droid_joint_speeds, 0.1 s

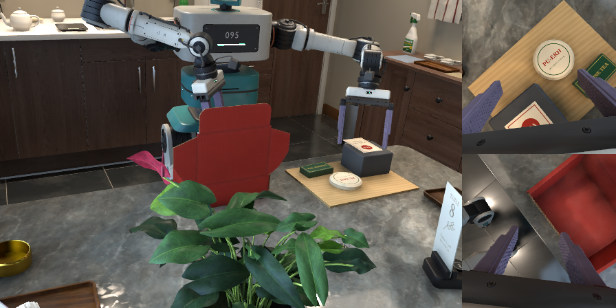R joints 119 43 -117 117 108 -62 16, 410 -122 158, 5 22 -97, 77 -63 -10, 68. L joints 71 66 -69 103 81 -72 7, 537 310 129, 36 -19 -91, -48 -88 0, 125. Torso joints 302. Base. Camera 1671 -544 660, -86 32 -40, 33 94 5

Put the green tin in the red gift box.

[-0.35, -0.64, 0.19, -0.45, -0.03, 0.22, -0.45, 0.49, 0.00, 0.00, 0.00, 0.00, 0.00, 0.00, 0.00, 0.02, -0.003, 0.000, 0.000, 0.00]
